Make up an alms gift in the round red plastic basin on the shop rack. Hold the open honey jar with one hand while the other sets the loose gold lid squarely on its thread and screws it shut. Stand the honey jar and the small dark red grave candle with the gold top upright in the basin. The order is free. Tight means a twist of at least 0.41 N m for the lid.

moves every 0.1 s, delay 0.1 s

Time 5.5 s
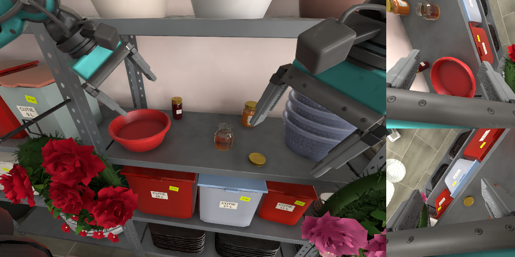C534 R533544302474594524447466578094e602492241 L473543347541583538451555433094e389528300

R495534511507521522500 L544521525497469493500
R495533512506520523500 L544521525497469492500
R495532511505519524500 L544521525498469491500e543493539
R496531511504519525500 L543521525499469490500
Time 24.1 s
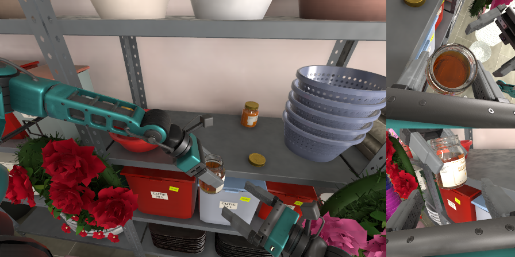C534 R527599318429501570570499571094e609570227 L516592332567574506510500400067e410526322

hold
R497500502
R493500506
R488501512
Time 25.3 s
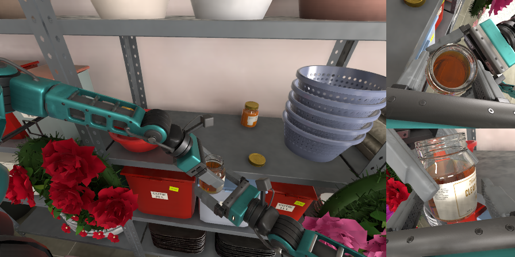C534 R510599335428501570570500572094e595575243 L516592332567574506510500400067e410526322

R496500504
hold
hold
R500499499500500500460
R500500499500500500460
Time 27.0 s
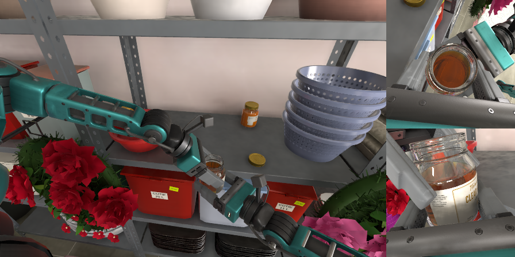C534 R508599336429501570570500571072e593575245 L516592332567574506510500400067e410526322

hold
R499497500
hold
hold
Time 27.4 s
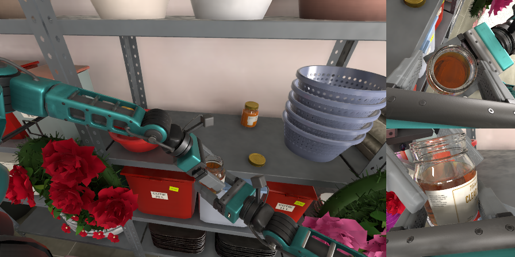C534 R508600336429501570570500571072e593575245 L516592332567574506510500400091e410526322

L499498499
L498493499
L495485499
L492476499
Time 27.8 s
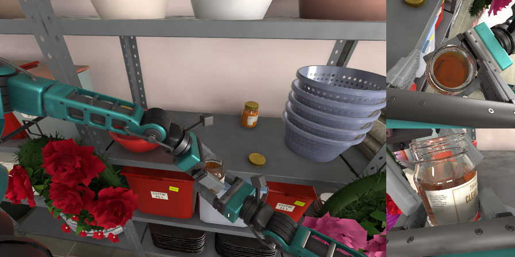C534 R508600336429501570570500571072e593576245 L516591332567574506510500401094e410526322

L492469499500499501500
L493465499499498501500
L501466500496495503500
L513470502493490505500
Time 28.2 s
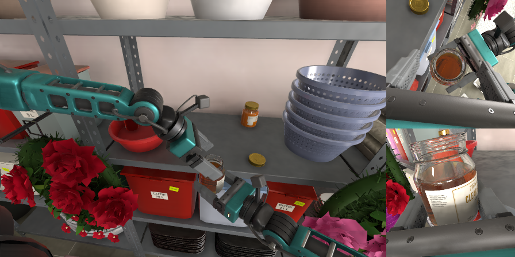C534 R508600336429501570570500571072e593575245 L512576332566575507513499401094e405523318

L526476504490485507500e536473520
L536481506488480510500
L540490510487477511488
R501499500 L540501513488475511500
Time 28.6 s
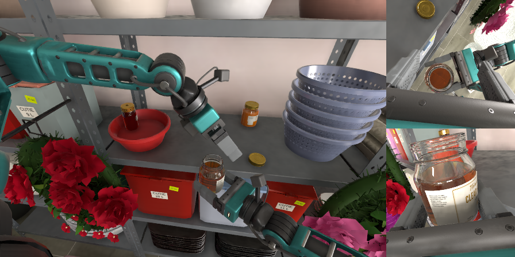C534 R508599336429501570570500571072e593575245 L522567334555583509533488407094e419513325

L535515518489474511500
L530525523490473511500
L526533527491472510500e557501505
L525537528493472510500e557507502
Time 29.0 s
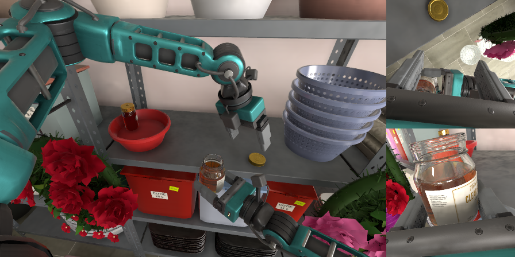C534 R508599336429501570570500571072e593575245 L538572342536593511569482430082e446507331

L524538528495472510500
L524539529496472510500
L522536528497473510500
L519532525498475509500
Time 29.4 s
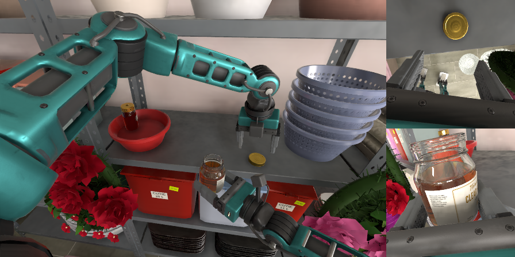C534 R508599336429501570570500571072e593575245 L549588354516598513594490467082e471513331

L515525519500481506500
L509517513501488504500
L504509508501493502500
hold
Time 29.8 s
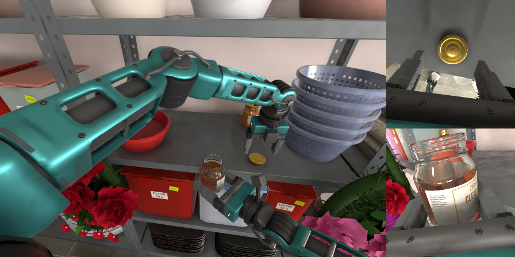C534 R508599336429501570570500571072e593575245 L556599362501599513600499495082e490525325

hold
hold
hold
L500500500
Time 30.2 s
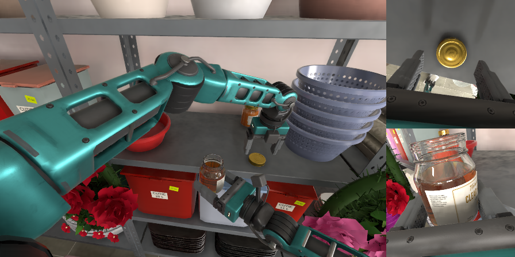C534 R508599336429501570570500571072e593575245 L556600363501599514600500498082e491526325

L500502500
L500505501
L500510501
L500515502
L501518502
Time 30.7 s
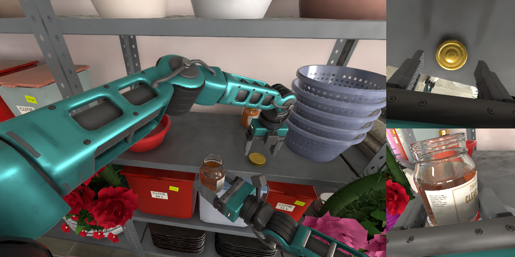C534 R508599336429501570570500571072e593575245 L556603363501599514600500498082e492529324

L501517502
L500513501
L500507501
L500503501
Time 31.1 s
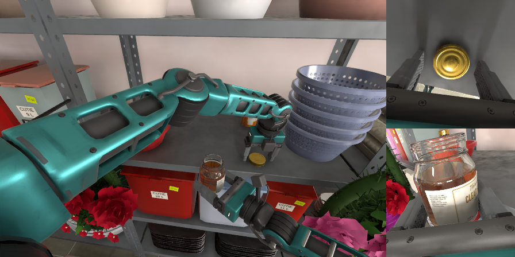C534 R508599336429501570570500571072e593575245 L556609364501599514600500498082e494533323

L500501500
hold
hold
L500500500500500500495
hold
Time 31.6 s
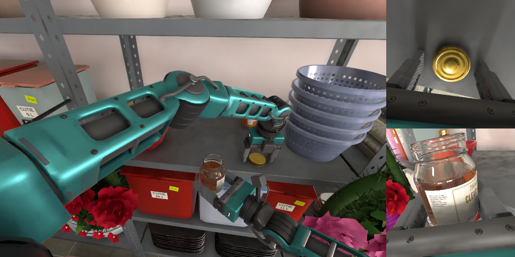C534 R508599336429501570570500571072e593575245 L556610364501599514600500498082e494533323

hold
hold
L500499500500500500495
hold
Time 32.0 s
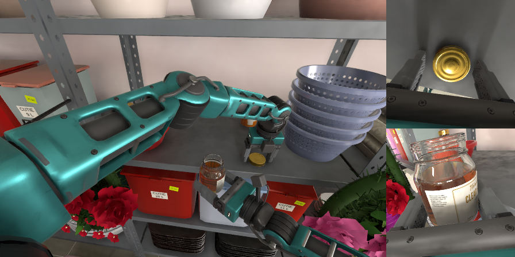C534 R508599336429501570570500571072e593575245 L556610364501599514600500498077e494533323

L500499500500500500495
hold
L500500500500500500495
hold
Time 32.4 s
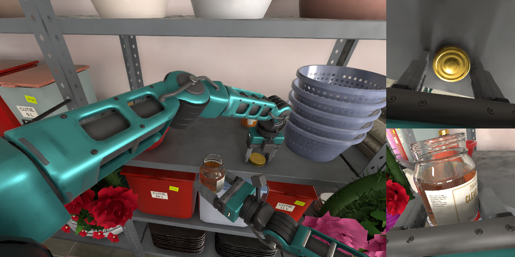C534 R508599336429501570570500571072e593575245 L556610364501599514600500498063e494533323

L500500499500500500495
hold
L500500500500500500495
hold
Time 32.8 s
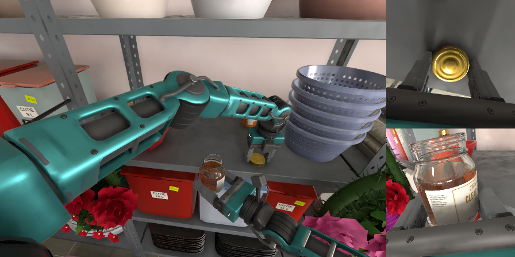C534 R508599336429501570570500571072e593575245 L556610364501599514600500498058e494533323

L500500500500500500495
hold
L500497500
L500493500
L500489500
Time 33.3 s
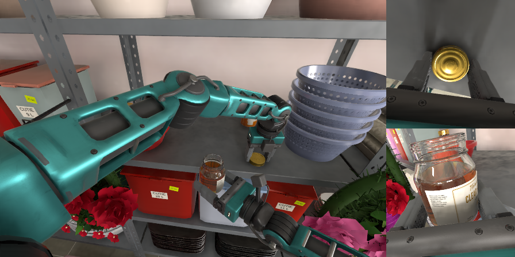C534 R508599336429501570570500571072e593575245 L556609364501599514600500498058e494533323

L500488499
L500491499
hold
hold
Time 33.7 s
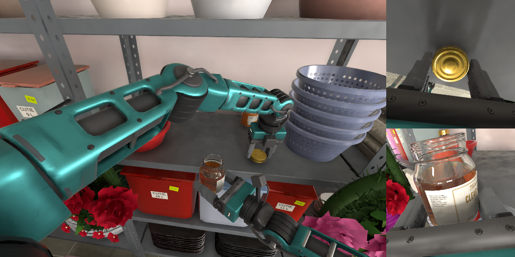C534 R508599336429501570570500571072e593575245 L556605364501599514600500498058e493530324

hold
L495497496500497500500
L489493492500492500500
L479488487500485500500
L470484480500479501500
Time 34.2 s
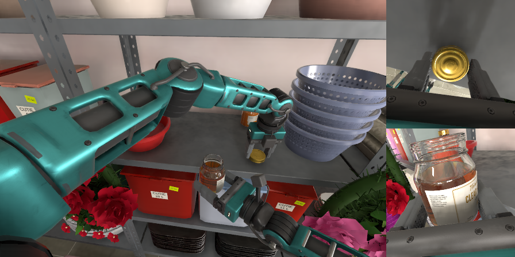C534 R508599336429501570570500571072e593575245 L553603362500599514600500506058e487524327

L462479474499474501500
L459475470499471500500e464462506
L459471470499471500500e466461501
L463468473499472501500e469466498
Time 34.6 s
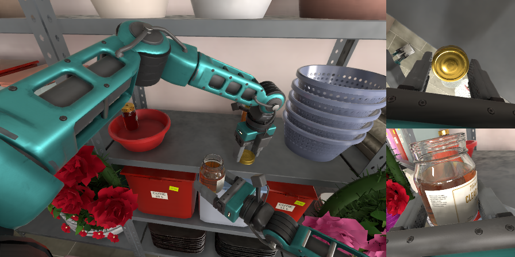C534 R508599336429501570570500571072e593575245 L539595352495599513592499539058e475513330

L471461479499475501500
L479457485500479501500
L484462488500482501500
L485472489499484501500
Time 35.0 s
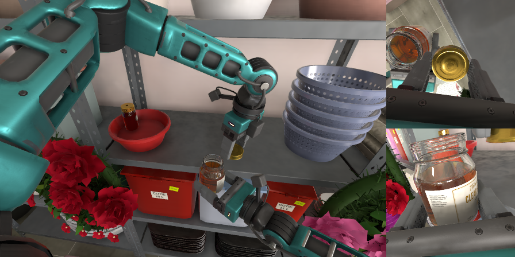C534 R508599336429501570570500571072e593575245 L526579343491599510571499570058e463499328

L483488488499486500500
L480502485500488500500
L479509484500490500500
L480509486500492500500
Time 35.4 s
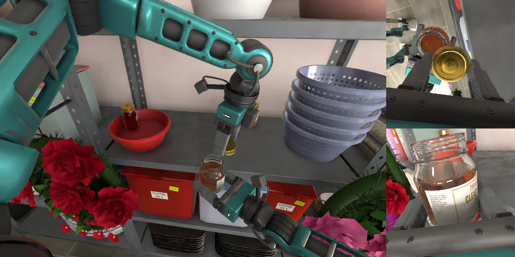C534 R508599336429501570570500571072e593575245 L519573337488599508555500584058e456494326

L485506490500495500500
L491503493500497501500
L496501496
hold
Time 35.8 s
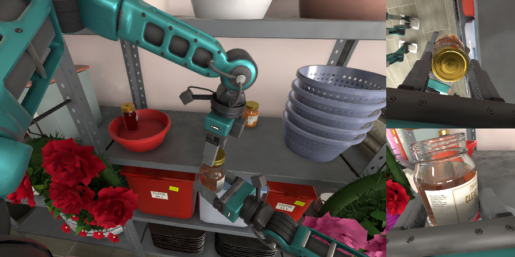C534 R508599336429501570570500571072e593575245 L512576332488599507547500588058e451493326

hold
hold
L501501500
L501503500
L501505500
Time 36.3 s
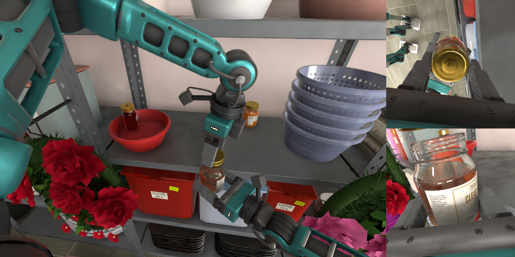C534 R508599336429501570570500571072e593575245 L512576332487599506547500588058e451493326

L500507500
L500508500
L500509500
L500508500
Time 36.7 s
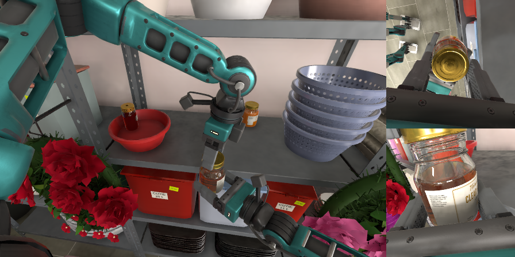C534 R508599336429501570570500571072e593575245 L512579332487599506547500588058e452495326

L500505500
L500503500
hold
hold
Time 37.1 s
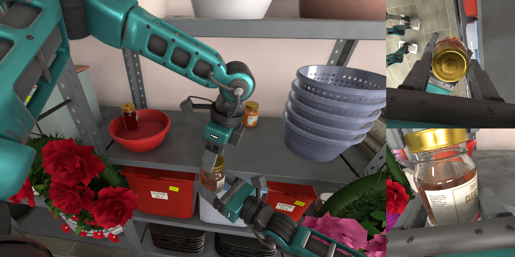C534 R508600336429501570570500571072e593575245 L512581332487599506547500588058e452496327

L500501500500510500500
L500502500500522500500
L500502500500535499500
L500502500500545499500e486513505
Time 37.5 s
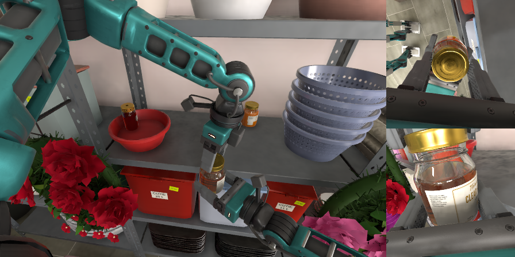C534 R508600336429501570570500571072e593575245 L512581332488599508560500580058e451496327

L500502500500549500500
L500503500500549500500
L501503500500549500500
L500503499500550500500
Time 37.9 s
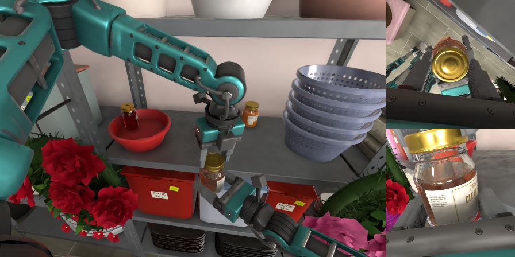C534 R508599336429501570570500571072e593575245 L512581332498599514599500514058e444501329

L500503499500550500500e486508501
L500503499500550501500
L500503499500550501500
L500503499500550501500
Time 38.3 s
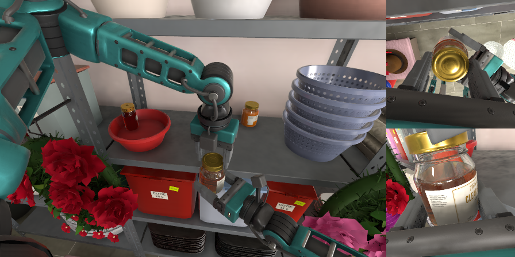C534 R508599336429501570570500571072e593575245 L513581332507599512587500451058e439504329

L499503499500549501500e491509501
L499503499500550501500
L499504499500550501500
L499504499500550501500e498508502
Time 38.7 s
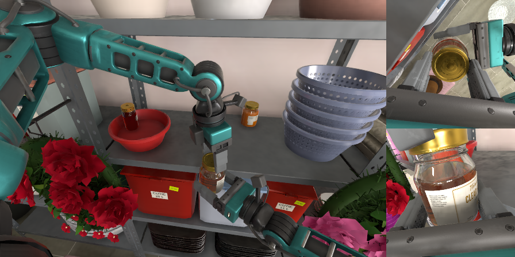C534 R508599336429500570570500571072e593576245 L513581332514599503522500402058e433509330

L499503499501550501500e501506502
L499503499501549501500
L499503500500549500500
L498503500500550500500e507506503
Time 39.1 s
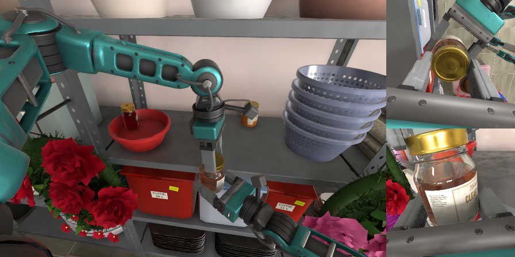C534 R508599336429501570570500571072e593576245 L513581332512599493451500413058e434513331

L498503499501550500500
L499503499501550500500
L499503500501550500500
L499504500501550500500e513502503
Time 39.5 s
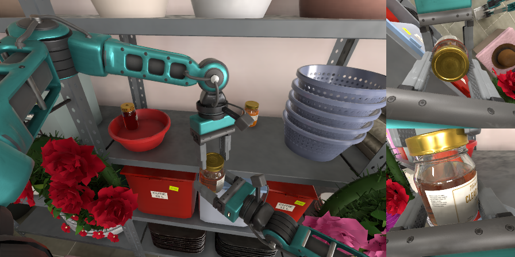C534 R508599336429501570570500571072e593575245 L513581331506599487408500461058e437514332

L499504500501549500500e514502503
L499503500501548500500e511501502
L498503501500539500500
L499503500500529500500
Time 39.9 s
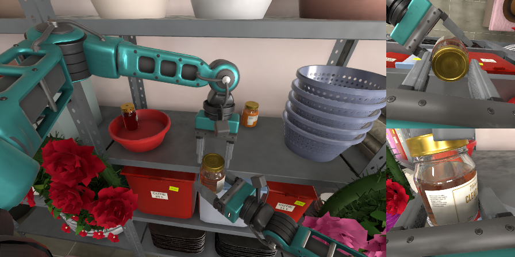C534 R508600336429501570570500571072e593576244 L512581331496599487405500532058e442515333

L499503500501523500500
L499503499500521501500
L499502500500519501500
L499502500500516501500
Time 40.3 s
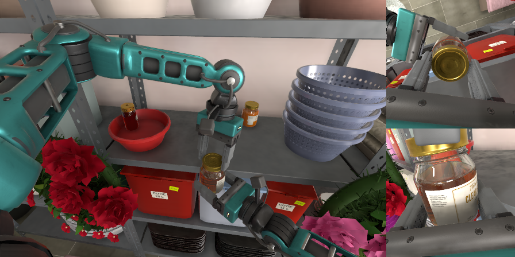C534 R508600336431501572572500569072e592579242 L512581332492599489422500563058e444516333

L498502499500511501500
hold
hold
hold
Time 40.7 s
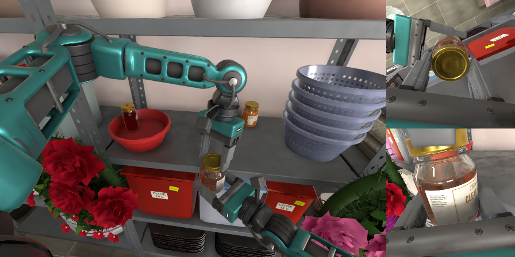C534 R508600336431501573573500569072e592579242 L512582332491599490427500568058e445516333

L499502499500506500536
hold
hold
L499501499
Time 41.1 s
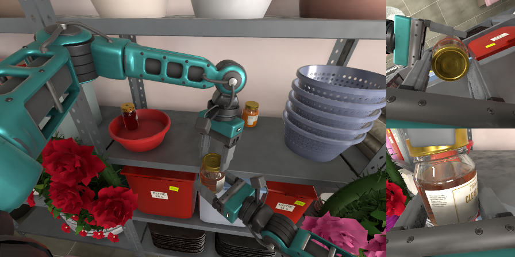C534 R508599336430500571571501570072e593576244 L512582332491599490428501570065e445516333

hold
hold
hold
hold
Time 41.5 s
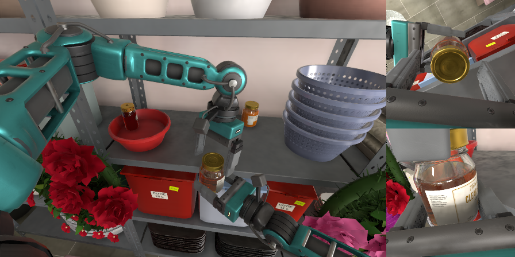C534 R508599336428501570570500572072e593575245 L512582332490599490430500572094e445516333

L500500500500497500500
L500500500500493501500
L499500499499486501500
L500501498497477502500
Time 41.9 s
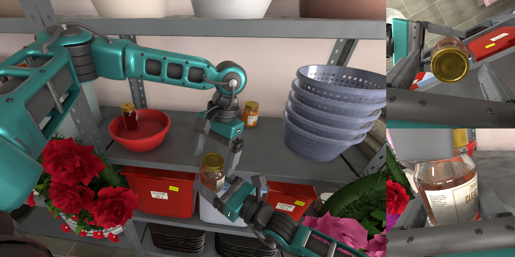C534 R508599336429501570570500571072e593575245 L512582332490599489425500566094e445516333

L500503498494469502500e498501500
L500504498491464503500
L500505497488462503500
L501507495485462502500
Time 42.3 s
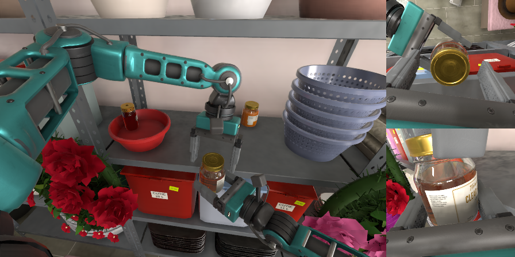C534 R508599336429501570570500571072e593575245 L512583331494597477405501531094e443517334

L503510496482464500500
L503512496481467498500e484516499
L503513497483472496500
L503513498486477496500
